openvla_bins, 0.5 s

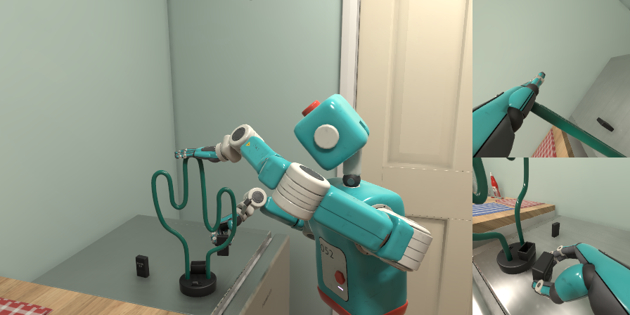R -37 229 1164, -7 80 -59, -99 -1 11, 26, tips 10 13 82, 15 48 83, 4 48 83, -7 28 37, -14 28 33. L -89 36 1020, -40 80 44, 77 56 -32, 20, tips 36 -68 49, 18 -96 63, 1 -101 68, -9 -92 68, -26 -80 57. Camera 1423, -2 -97 -24

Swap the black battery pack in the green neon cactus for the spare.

136 151 140 129 131 129 46 127 114 134 129 135 130 128 135 131 128 128 128 128 128 128 128 128 128 128 128 128 81 128 128 128 128 128 128 129 128 128 126 125 126 128 128 128
